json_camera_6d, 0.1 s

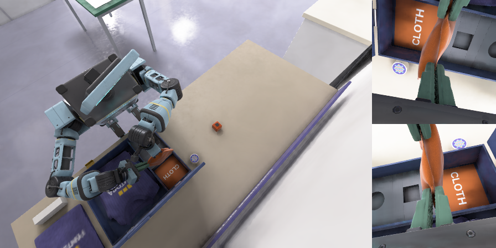R -205 209 875, 63 -14 76, 66 62 -43, 6. L -149 139 855, 15 45 88, -66 -62 42, 2. Base. Camera 1850, -6 -45 -89
{"right": {"position": [-0.205, 0.209, 0.875], "rotation": [0.413, -0.771, -0.486, 0.657, 0.621, -0.427], "gripper": 0.006}, "left": {"position": [-0.149, 0.139, 0.855], "rotation": [-0.736, 0.645, -0.206, -0.661, -0.619, 0.424], "gripper": 0.002}, "base": [0.000, 0.000, 0.000]}

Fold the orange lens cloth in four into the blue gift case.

{"right": {"position": [-0.219, 0.198, 0.875], "rotation": [0.395, -0.743, -0.540, 0.659, 0.639, -0.397], "gripper": 0.005}, "left": {"position": [-0.165, 0.127, 0.851], "rotation": [-0.731, 0.663, -0.160, -0.663, -0.634, 0.398], "gripper": 0.000}, "base": [0.000, 0.000, 0.000]}
